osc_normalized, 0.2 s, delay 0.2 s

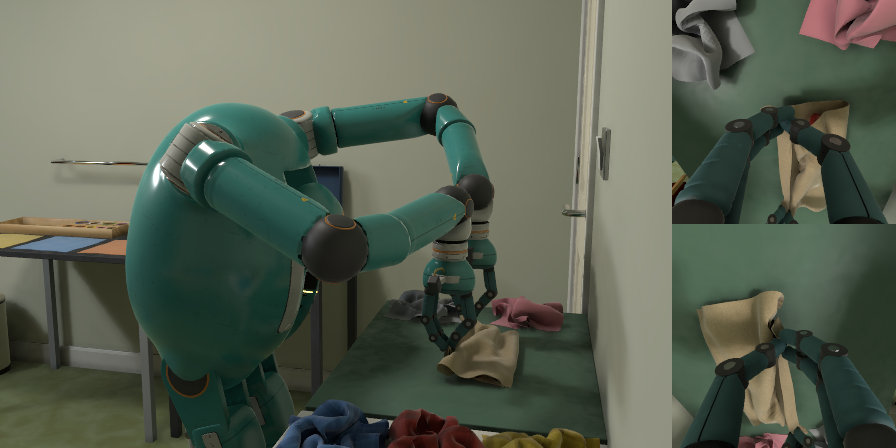R 417 -113 875, -1 0 -100, -99 16 1, 0, tips 0 -7 146, 12 3 147, -12 4 148. L 441 86 874, 1 0 -100, 99 -17 1, 0, tips 0 4 145, 12 3 144, -12 -7 148. Base. Camera 572 -1354 1299, -27 95 -17, 96 27 -1

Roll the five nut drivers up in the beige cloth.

[0.017, 0.004, 0.080, -0.008, -0.039, 0.035, 1.00, 0.000, 0.000, 0.000, 0.000, 0.000, 0.000, 0.000, 0.000, 0.000, -0.001, 0.009, 0.080, 0.010, -0.040, 0.044, 1.00, 0.000, 0.000, 0.000, 0.000, 0.000, 0.000, 0.000, 0.000, 0.000, 0.000, 0.000, 0.000]
